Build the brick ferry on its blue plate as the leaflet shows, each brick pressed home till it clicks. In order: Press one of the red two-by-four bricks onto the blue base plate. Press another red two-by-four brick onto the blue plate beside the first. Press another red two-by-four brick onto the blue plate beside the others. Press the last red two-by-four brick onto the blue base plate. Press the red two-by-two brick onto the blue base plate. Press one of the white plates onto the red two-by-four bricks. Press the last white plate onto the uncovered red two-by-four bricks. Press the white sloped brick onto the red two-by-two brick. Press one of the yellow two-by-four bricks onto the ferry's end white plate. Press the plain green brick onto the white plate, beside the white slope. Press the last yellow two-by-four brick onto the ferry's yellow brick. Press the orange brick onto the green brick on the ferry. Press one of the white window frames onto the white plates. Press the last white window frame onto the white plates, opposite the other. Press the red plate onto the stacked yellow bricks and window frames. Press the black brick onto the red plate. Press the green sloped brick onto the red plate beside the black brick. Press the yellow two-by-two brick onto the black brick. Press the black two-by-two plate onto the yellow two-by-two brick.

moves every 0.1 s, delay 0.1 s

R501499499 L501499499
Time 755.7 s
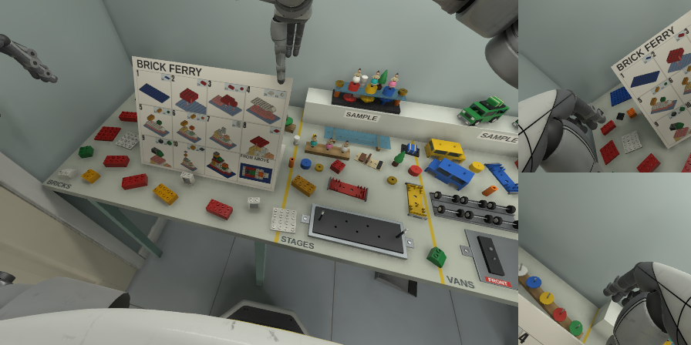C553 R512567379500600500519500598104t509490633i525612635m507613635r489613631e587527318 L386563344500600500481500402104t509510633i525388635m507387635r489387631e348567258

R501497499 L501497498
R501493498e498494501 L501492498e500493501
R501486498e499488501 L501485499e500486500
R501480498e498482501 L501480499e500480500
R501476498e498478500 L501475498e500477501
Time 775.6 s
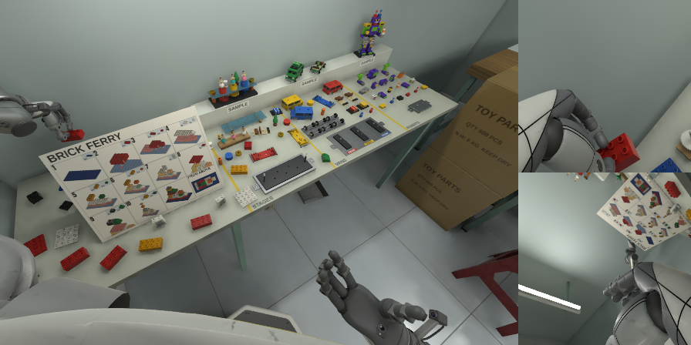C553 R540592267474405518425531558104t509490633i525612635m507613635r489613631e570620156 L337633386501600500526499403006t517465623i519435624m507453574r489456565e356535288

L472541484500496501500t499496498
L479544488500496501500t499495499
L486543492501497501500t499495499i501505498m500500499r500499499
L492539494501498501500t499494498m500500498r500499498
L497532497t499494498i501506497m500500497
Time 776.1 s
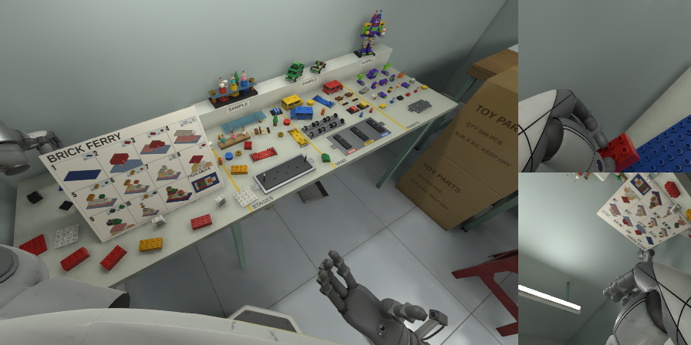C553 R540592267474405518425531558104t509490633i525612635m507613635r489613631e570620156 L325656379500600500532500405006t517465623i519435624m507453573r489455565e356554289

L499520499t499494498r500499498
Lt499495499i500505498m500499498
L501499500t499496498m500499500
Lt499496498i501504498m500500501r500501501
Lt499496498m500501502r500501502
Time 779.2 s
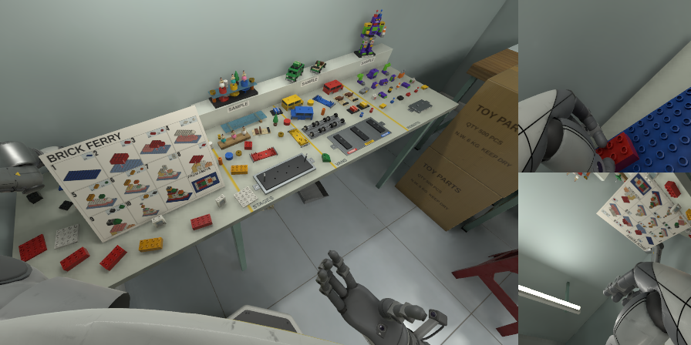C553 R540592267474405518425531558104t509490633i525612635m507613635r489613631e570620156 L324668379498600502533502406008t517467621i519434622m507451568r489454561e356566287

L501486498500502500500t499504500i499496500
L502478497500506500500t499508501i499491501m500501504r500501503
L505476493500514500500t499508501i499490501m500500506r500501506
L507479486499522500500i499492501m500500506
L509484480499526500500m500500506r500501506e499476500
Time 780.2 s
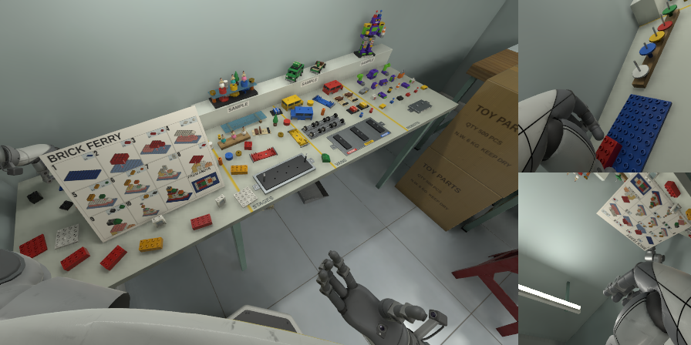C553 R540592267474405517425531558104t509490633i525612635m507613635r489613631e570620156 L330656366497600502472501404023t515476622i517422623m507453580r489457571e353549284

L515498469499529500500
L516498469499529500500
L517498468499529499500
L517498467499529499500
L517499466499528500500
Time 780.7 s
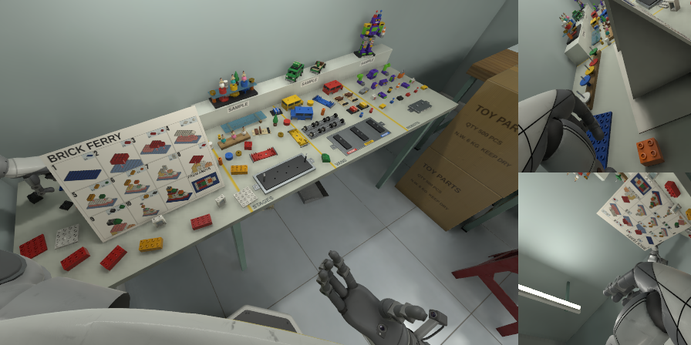C553 R540592267474405517425531558104t509490633i525612635m507613635r489613631e570620156 L339655348498600503423500436023t515476622i517422623m507453580r489457571e352545280

L517499465499528500500
L517499464499529499500
L518499464499529499500
L518499464498529500500
L519500463498529500500
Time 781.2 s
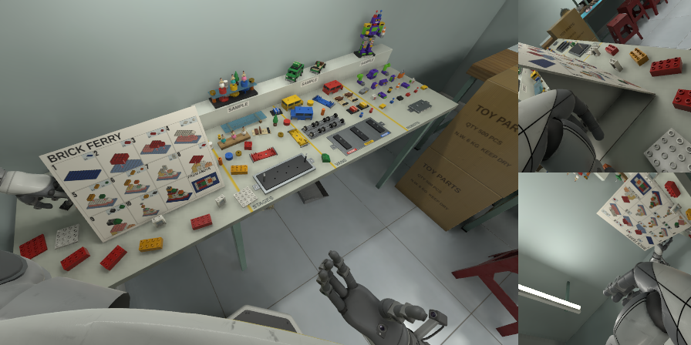C553 R540592267474405517425531558104t509490633i525612635m507613635r489613631e570620156 L348654330499600503401499484023t515476622i517422623m507453580r489457571e351541277

L518500463499529499500
L518500463499529499500
L518500463498528500500
L518501464498528500500
L517504468498527500500
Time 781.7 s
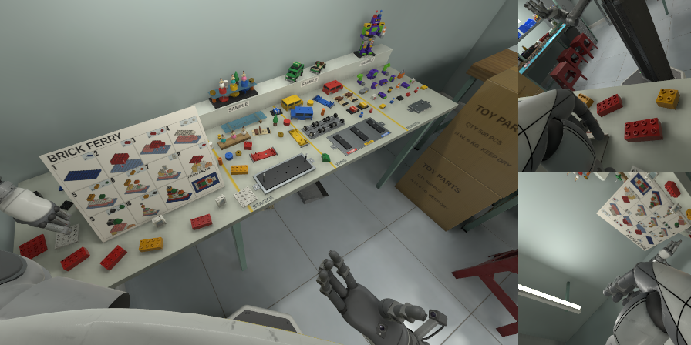C553 R540592267474405517425531558104t509490633i525612635m507613635r489613631e570620156 L357655312500600502405499532023t515476622i517422623m507453580r489457571e351537274

L514506473498524500500
L509509481499519500500
L506512489499514500500e502506509
L503508495499507500500
L502502499
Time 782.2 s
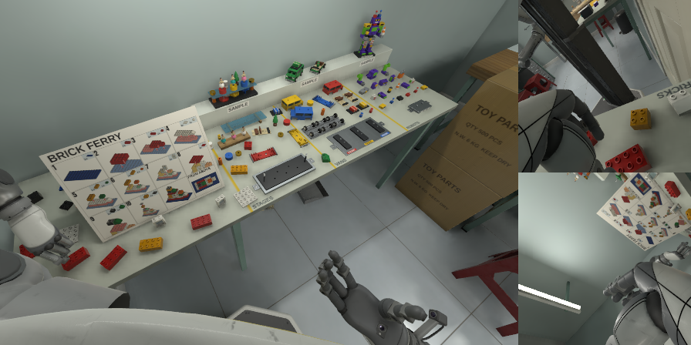C553 R540592267474405517425531559104t509490633i525612635m507613635r489613631e570620156 L363659300500600501426499567023t515476622i517422623m507453580r489457571e351537276

hold
hold
L500508498500501500500t500499500i500501500
L500517497t500496501i500504501
L500519498
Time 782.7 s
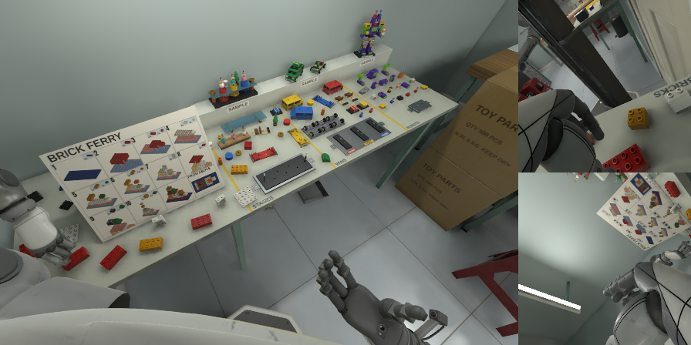C553 R540592267474405517425531558104t509490633i525612635m507613635r489613631e570620156 L362662299500600500427500568022t515476622i517422623m507453580r489457571e351540278

L500517499t501496500i501505500
L501512499t501495500i501506500
L501507499t501495500i501506500
L501503499t501495500i501505500
Lt501495500i501505500
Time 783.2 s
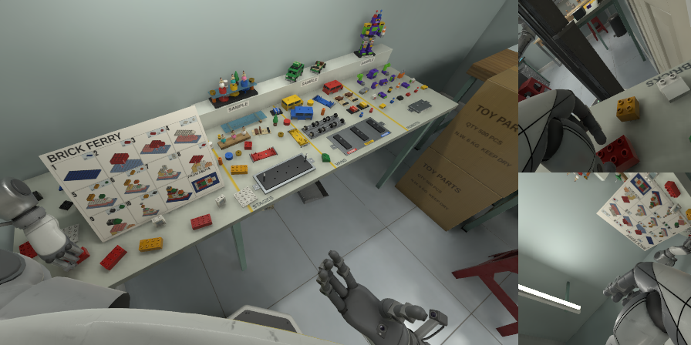C553 R540592267474405518425531558104t509490633i525612635m507613635r489613631e570620156 L363670299500600500427500568011t516469622i518431624m507453580r489457571e352545280

L501499500t501495500i500505500
Lt500498499i500502499
L501500500t500495498i500505497m500500498r500499498
Li501505497m500500496r501500497
Lt501494498i501506498
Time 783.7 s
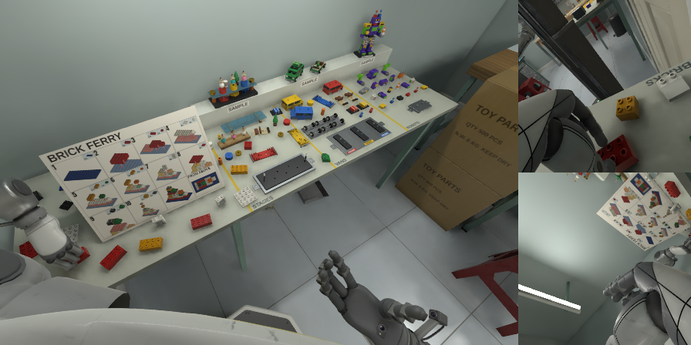C553 R540592267474405517425531558104t509490633i525612635m507613635r489613631e570620156 L363670299500600500427500568006t517466622i518434623m507453579r489456570e352545280

Lt500495499m500500497r500500497
L501497499t500495499m500500497r500500497
L501489499i501505499m500500497r500500497
L500479501500498500500t500495499i501506498m500500497r500500497
L495474510500490500500t500494499m500500497r500499497
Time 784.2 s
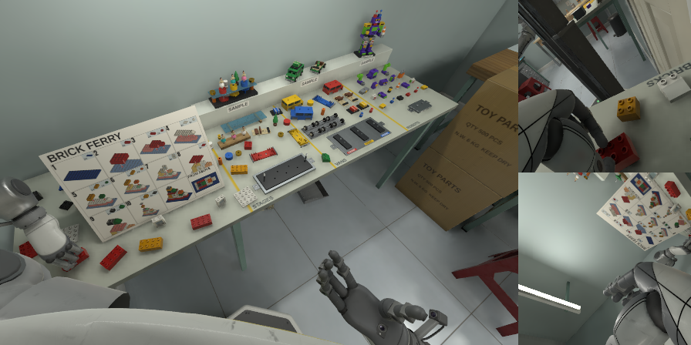C553 R540592267474405518425531558104t509490633i525612635m507613635r489613631e570620156 L363667299500600500427500568006t517465622i519434624m507453574r489457566e351541278

L490473522500481500500
L485475533500475499500t501494498m500500497r500499497
L482477540501472499500
L480479543502471500500m500499497r500499498
L480480543502471500500
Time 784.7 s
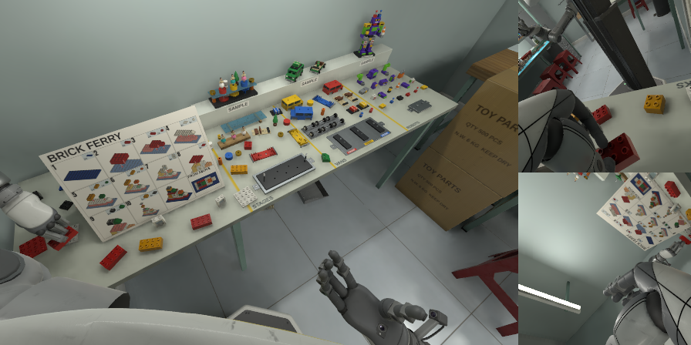C553 R540592267474405517425531558104t509490633i525612635m507613635r489613631e570620156 L356655313501600500407500538006t517465623i519435624m507453570r489455562e351538276

L481482541501471500500
L482484540501471500500m500499499r500499499
L482487539502471501500
L483489537502470501500
L484490534501470501500
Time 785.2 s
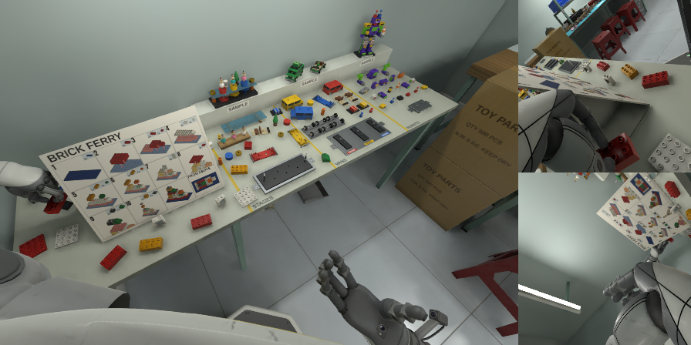C553 R540592267474405518425531558104t509490633i525612635m507613635r489613631e570620156 L344645337500600502402500478006t517465623i519435624m507451567r489454560e352540278

L484491532501471501500
L485493530501471501500e501500505
L486495529501470501500
L487497527501470501500
L487499523501471501500
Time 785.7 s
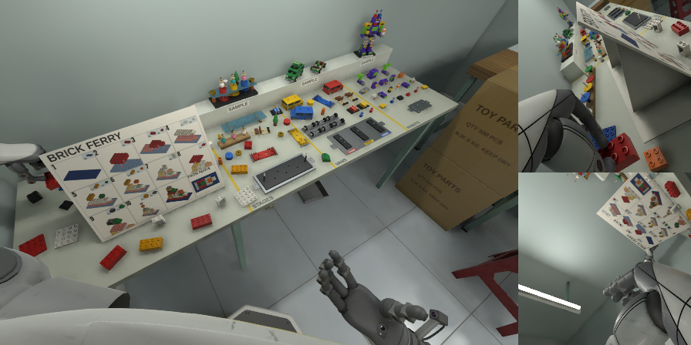C553 R540592267474405518425531558104t509490633i525612635m507613635r489613631e570620156 L336641355498600501429500430006t517465623i519435624m507451567r489454560e352540280

L489502521501471500500
L490504520500471500500
L491506518500471501500
L492509516501470501500
L493513513501470500500
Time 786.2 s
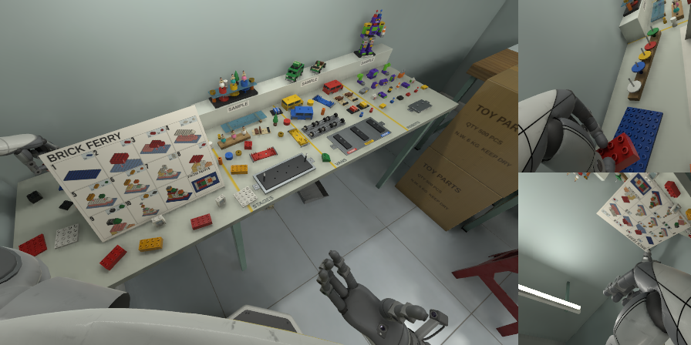C553 R540592267474405518425531558104t509490633i525612635m507613635r489613631e570620156 L329644366499600500476500403006t517465623i519435624m507451567r489454560e352541281

L494516510500471500500
L495521507500473500500
L497526505500475500500
L499528501500482501500
L499525499500489501500
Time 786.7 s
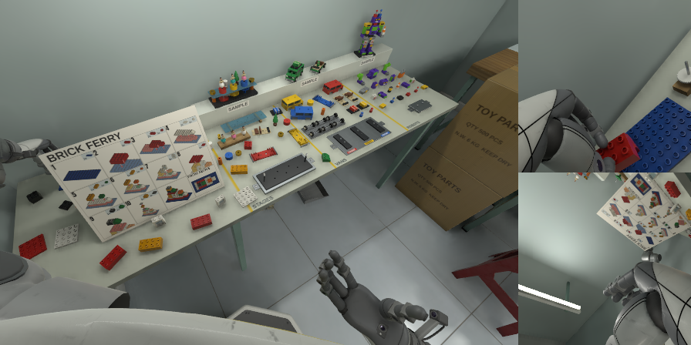C553 R540592267474405518425531558104t509490633i525612635m507613635r489613631e570620156 L326653371501600500522500403006t517465622i519435624m507451567r489454560e352548281

L499515498500494501500
L501505499
hold
hold
L501503499
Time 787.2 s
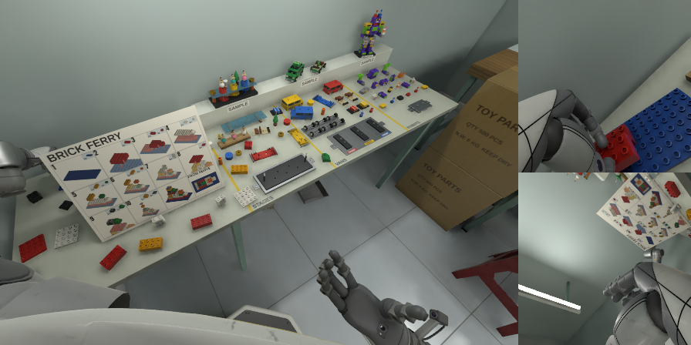C553 R540592267474405518425531558104t509490633i525612635m507613635r489613631e570620156 L326661371500600500533500406006t517465622i519435624m507451567r489454560e352556280

L500509499501499501500
L500511500
L501511499
L501507499
L501505499
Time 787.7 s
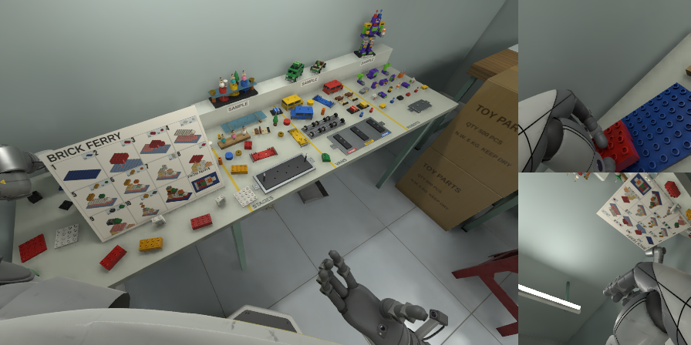C553 R540592267474405518425531558104t509490633i525612635m507613635r489613631e570620156 L326666371499600501534501406006t517465622i519435624m507451567r489454560e352561279

L500502500
L501503499
L501506499
L501510499
L501512499
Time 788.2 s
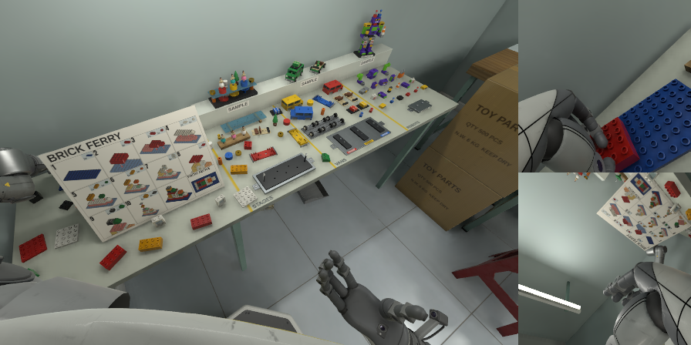C553 R540592267475405517425531558104t509490633i525612635m507613635r489613631e569620156 L325667371499600501534501406007t517466622i519435623m507451567r489454560e352564280

L501515499
L500518499
L500520498
L501519498
hold
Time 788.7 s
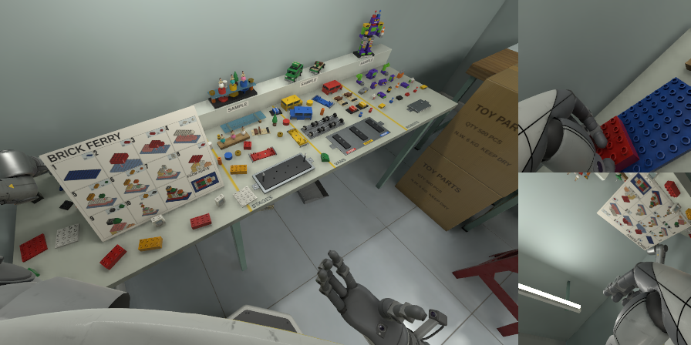C553 R540592267475405517425530559104t509490633i525612635m507613635r489613631e568620157 L324669373499600502534502406008t517467620i519435621m507451567r489454560e352567281

L501519499
hold
L501517499t500494500i500504500
L501507498t500498500i500501500
L501498498t500501500i500500501
L501496499i500499500
Lt500502500
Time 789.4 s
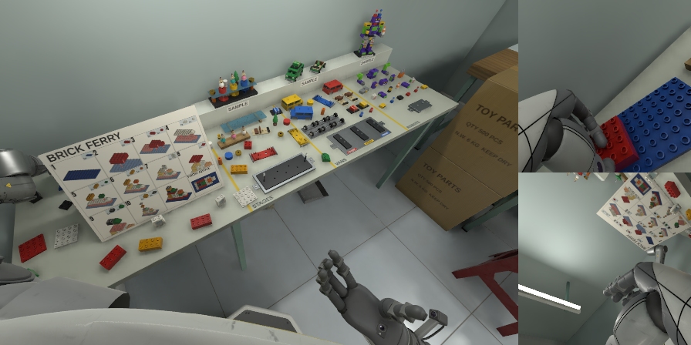C553 R540591267474405518425531558104t509490633i525612635m507613635r489613631e570620156 L326668371499600501534501406008t517468620i519435622m507451567r489454560e353564279

Lt500502500i500498500
L502495499500501500500t499504501i499494501m500501504r500501503
L501489499500502500500t499508501i499490501m500502507r500501506
L501482498500505500500t498508501i498490501m500502508r500501507
L501480492499512500500t499505501i499493501m500501508r500501506
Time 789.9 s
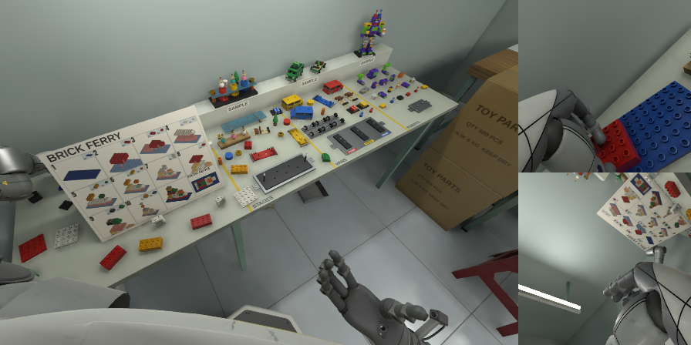C553 R540592267474405518425531558104t509490633i525612635m507613635r489613631e570620156 L326664371499600501530501405020t516475621i518425623m507453574r489455565e352560279

L502482486499520501500r500501505
L503484481499525501500m499500504r500501504
L505486477499527501500
L506487474498527501500
L507490473498526501500
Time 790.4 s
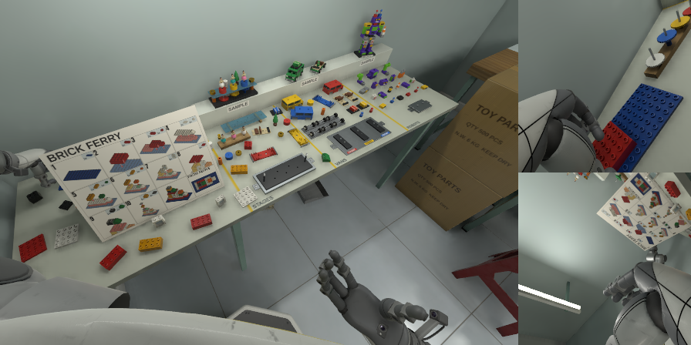C553 R540592267474405517425531558104t509490633i525612635m507613635r489613631e570620156 L327656361496600499486499401023t515477622i517422623m506453580r489456571e351548277

L508491476499523500500
L507493480499519500500
L505496487499511500500
hold
hold
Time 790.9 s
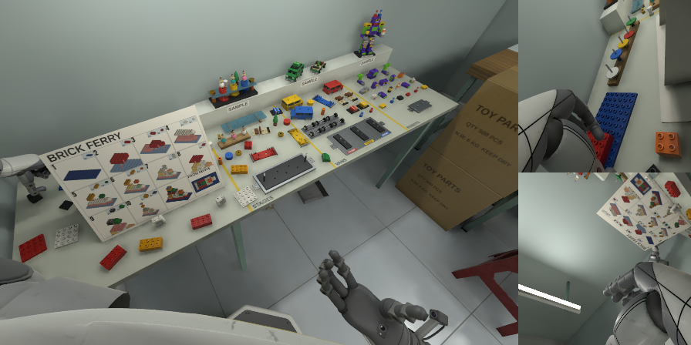C553 R540592267474405517425531558104t509490633i525612635m507613635r489613631e570620156 L330653353495600499459497409023t515477622i517422623m506453580r489456571e350545275

hold
hold
hold
Le501499504
Le502497508
Le503495510
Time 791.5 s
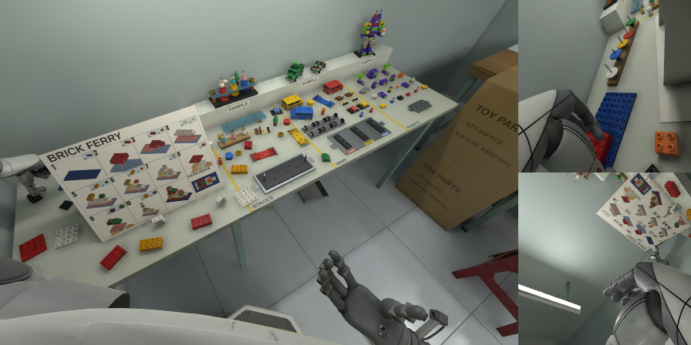C553 R540592267474405518425531558104t509490633i525612635m507613635r489613631e570620156 L330654353495600499459497409023t515477622i517422623m506453580r489456571e351544277

Le503495509
Le503495509
Le504494509
hold
Le502498504
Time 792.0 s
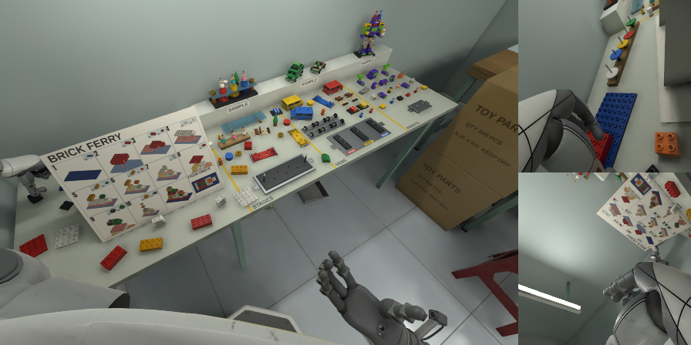C553 R540592267475405518425531558104t509490633i525612635m507613635r489613631e570620156 L330654353495600499460497409023t515477622i517422623m506453580r489456571e352541281

hold
hold
L504497491500509501500
L509494482500517501500
L512493474500522501500
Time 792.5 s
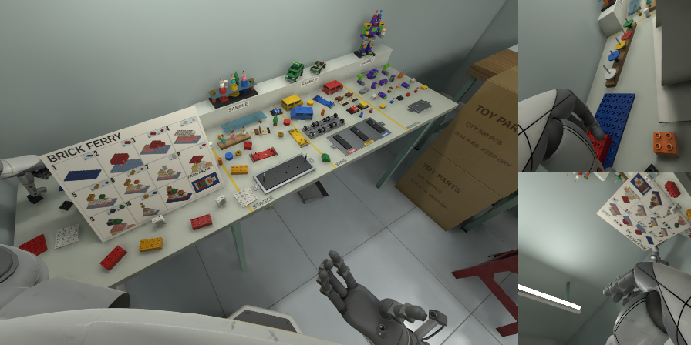C553 R540592267474405518425531558104t509490633i525612635m507613635r489613631e570620156 L331653351494600500451497413023t515477622i517422623m506453580r489456571e352539280

L515493470500526501500
L518493469499528501500
L521495469499528500500
L522496468499527500500
L525497467499527500500
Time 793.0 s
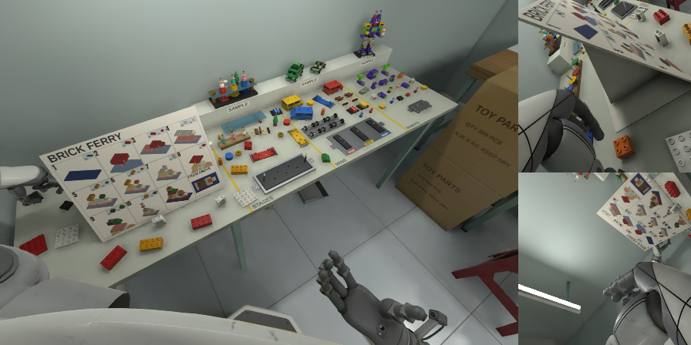C553 R540592267474405517425531558104t509490633i525612635m507613635r489613631e570620156 L340651336492600503416495446023t515477622i517422623m506453580r489456571e351534275

L529498467499528500500
L532499467499528499500
L535501467499527499500
L538503467498526499500
L540504469498525498500
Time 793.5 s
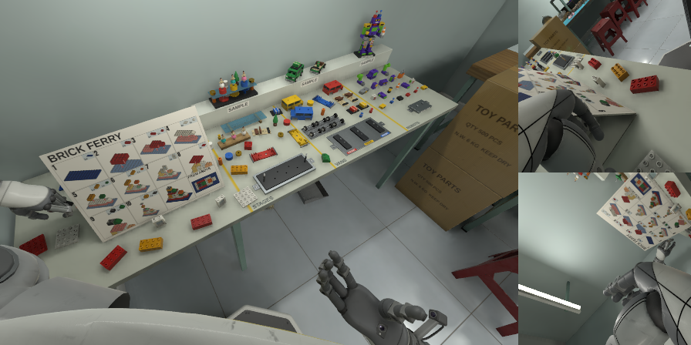C553 R540592267475405517425531558104t509490633i525612635m507613635r489613631e570620156 L357651318494600506400495493023t515477622i517422623m506453580r489456571e351529271

L542505472498523498500
L544507475497521498500
L544508477497519498500
L542509480497516499500
L538509484497514499500e503508516
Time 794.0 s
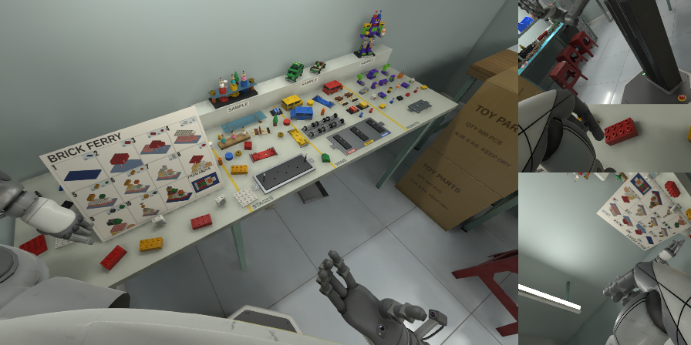C553 R540592267475405517425531558104t509490633i525612635m507613635r489613631e570620156 L377654306498600504405497530023t515477622i517422623m506453580r489456571e351530272

L530510490497512499500
L520510494498509499500
L510507496
hold
hold
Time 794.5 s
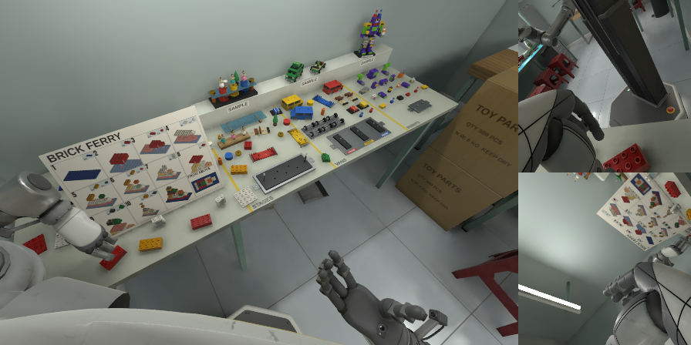C553 R540592267474405518425531558104t509490633i525612635m507613635r489613631e569620156 L390659300500600501412500547023t515477622i517422623m506453580r489456571e352535279

hold
L501508499499501500500t500498500i500501500
L501518498t501495500i501505500
L501520498
L501516499t501495500i501505500
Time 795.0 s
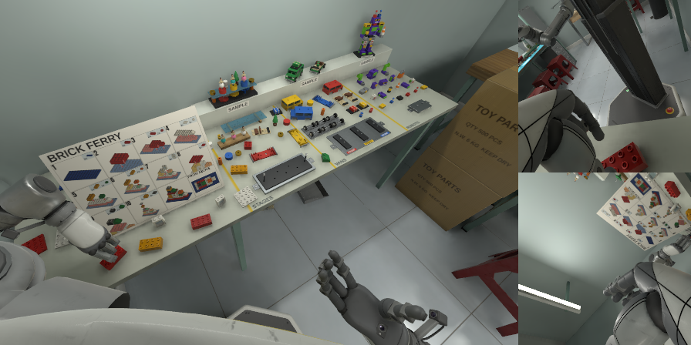C553 R540592267474405518425531558104t509490633i525612635m507613635r489613631e569620156 L390665300500600499412501548019t516474622i518425623m506453580r489456571e353539282

L501512499t501496500i500505500
L501508499t501496500
Lt501496500i500505500
Lt501496500i501505500
Lt501496500
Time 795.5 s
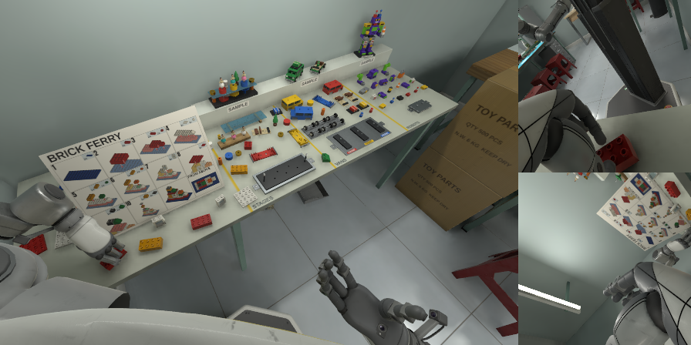C553 R540592267474405518425531558104t509490633i525612635m507613635r489613631e570620156 L391670300500600500412500548009t517467622i518431624m506454580r489456571e353543284

Lt500499500i500502500
Lt500497499i500503498m500499500
Lt500496499i500505498m500500497r500500497
Lt500497499i500503499
Lm500500496r500500497
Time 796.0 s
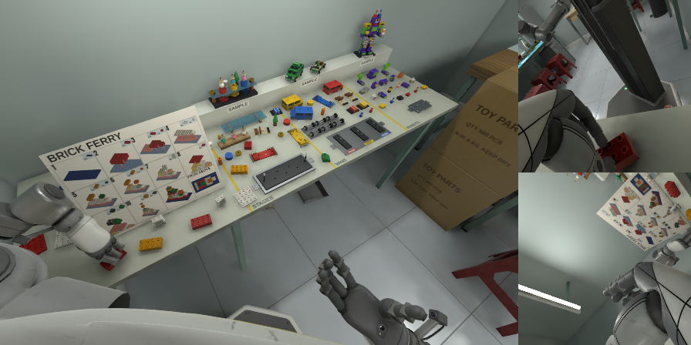C553 R540592267474405518425531558104t509490633i525612635m507613635r489613631e570620156 L391670300500600500412500548005t517465622i518434623m506453578r489456569e353543284

L501498499r500500497
L501489499m500499497
L499478500500501500500r500499498
L494467503500508500500
L486461507500516500500
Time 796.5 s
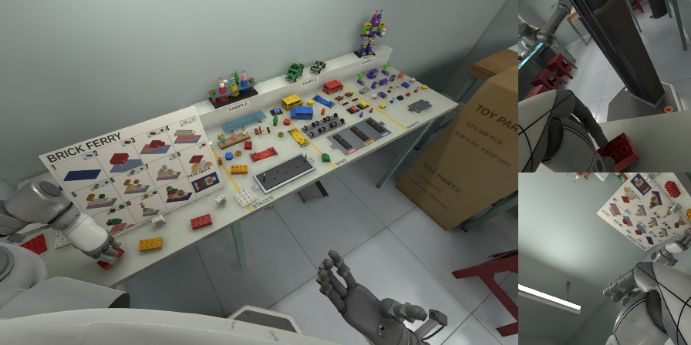C553 R540592267474405518425531558104t509490633i525612635m507613635r489613631e570620156 L390665300500600500413500548006t517465622i518434623m506453574r489456566e353539282

L477461512500523500500t500496499i501504498m500500499r500500499
L469465517500527501500t500496499m500500498r500500498
L465470521499528501500t500495499i501505498m500500497r500499497
L464474522499529500500m500500497
L466477523499529500500t500494498m500499497r500499498
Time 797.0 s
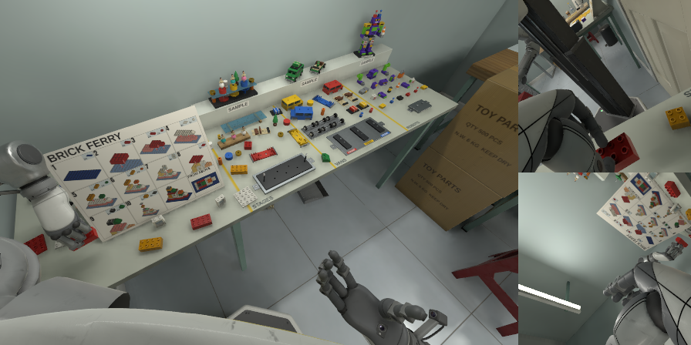C553 R540592267474405517425531558104t509490633i525612635m507613635r489613631e570620156 L375644309501600501444500583006t517465622i519434623m507452571r489455563e353530279

L468480523500529501500i501506498r500499498
L470482523500529501500t500494498m500499498
L472484523500530501500
L474487523500530502500e506499515
L476488523500529502500e506498514
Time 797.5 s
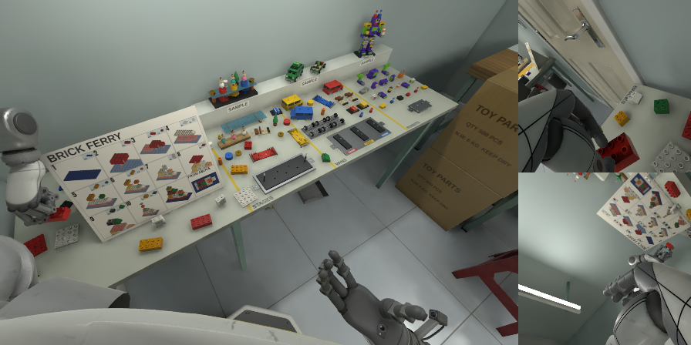C553 R540592267474405518425531558104t509490633i525612635m507613635r489613631e570620156 L358635321502600501496499600006t517465622i519434624m507451568r489453561e356530285

L478489523500529501500e505498511
L480490522500529501500
L482492521500530501500
L484493521500530501500
L486495521500529501500
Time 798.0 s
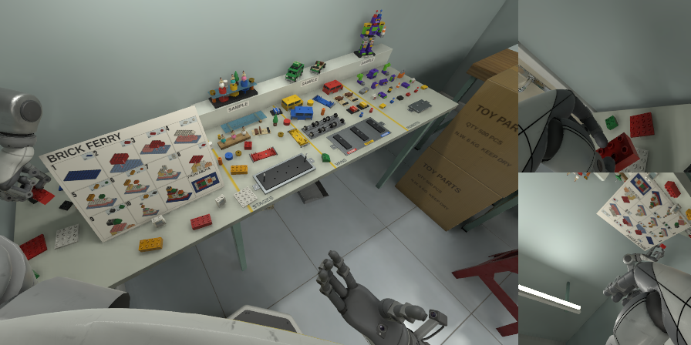C553 R540592267474405518425531558104t509490633i525612635m507613635r489613631e570620156 L347630332501600500544499590006t517465622i519434624m507451568r489453561e357529288

L488496521500529501500
L490497520501529501500
L492498519501528501500
L495499516500526501500
L497499513500521501500
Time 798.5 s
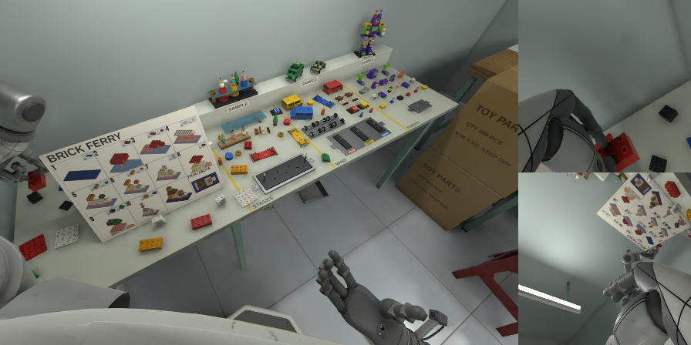C553 R540592267474405518425531558104t509490633i525612635m507613635r489613631e570620156 L340629343501600500584500555006t517465622i519434624m507451568r489453561e357528288

L499499508501512500500
L500499502501504500500
hold
hold
hold
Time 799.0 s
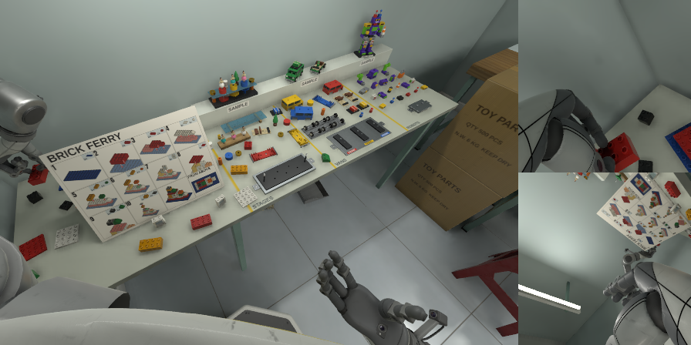C553 R540592267474405518425531558104t509490633i525612635m507613635r489613631e570620156 L339629347500600500593500537006t517465622i519434624m507451568r489453561e357527288

hold
B504503501
B514510502
B525519504
L499503504 B531523505
B528521505
